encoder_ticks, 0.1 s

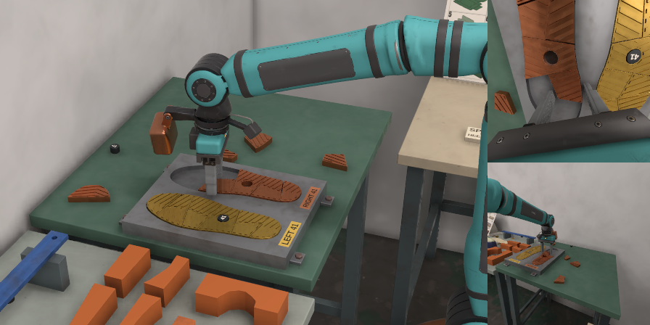R joints -11 -2 110 0 73 -8, 611 106 42, 0 0 -100, -32 95 0, 56. Camera -86 1304 930, 40 -76 -52, -89 -46 -1
1924,2020,3294,2048,2874,1957,56

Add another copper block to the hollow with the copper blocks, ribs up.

1931,2011,3286,2049,2891,1950,56
